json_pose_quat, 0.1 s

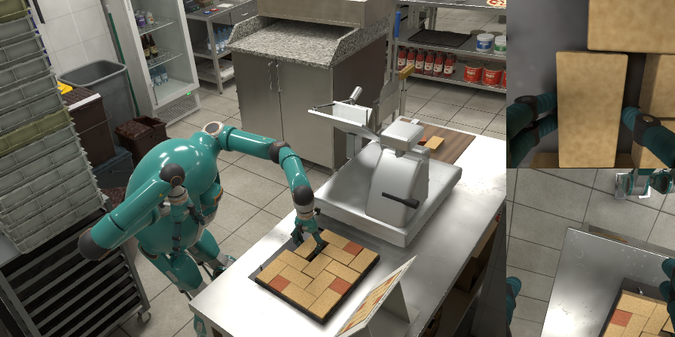R 271 -359 261, 0 0 -100, 0 100 0, 126, tips 0 -75 146, 12 74 147, -12 74 147. L 575 -85 30, 5 -2 -100, 93 -36 5, 57, tips 0 37 145, 12 -37 147, -12 -37 146. Base. Camera 944 -1204 1190, -37 74 -56, 92 37 -12
{"right": {"position": [0.271, -0.359, 0.261], "rotation": [0.000, -0.001, -1.000, -0.001], "gripper": 0.126, "thumb": [0.000, -0.075, 0.146], "index": [0.012, 0.074, 0.147], "middle": [-0.012, 0.074, 0.147]}, "left": {"position": [0.575, -0.085, 0.030], "rotation": [0.020, 0.825, 0.564, 0.014], "gripper": 0.057, "thumb": [0.000, 0.037, 0.145], "index": [0.012, -0.037, 0.147], "middle": [-0.012, -0.037, 0.146]}, "base": [0.000, 0.000, 0.000]}

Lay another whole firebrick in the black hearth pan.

{"right": {"position": [0.271, -0.359, 0.262]}, "left": {"position": [0.574, -0.083, 0.035], "rotation": [0.073, 0.822, 0.562, 0.050]}}
